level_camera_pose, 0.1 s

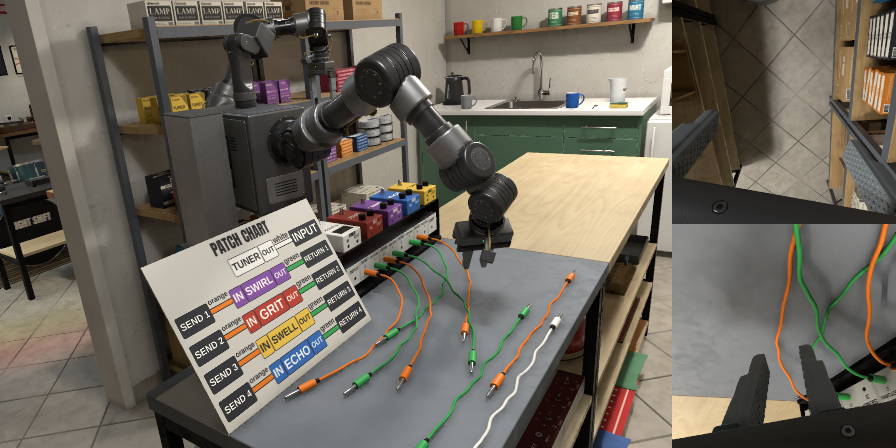R 267 478 1102, -4 85 52, -100 0 -7, 28. L -62 171 2073, 0 100 0, -61 0 80, 110. Base. Camera 576, -3 31 95, 100 9 0
R567619526496585552400500493028 L485543768500600500439500580110 B500500500

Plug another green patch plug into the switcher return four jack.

R574622513510585552402499520028
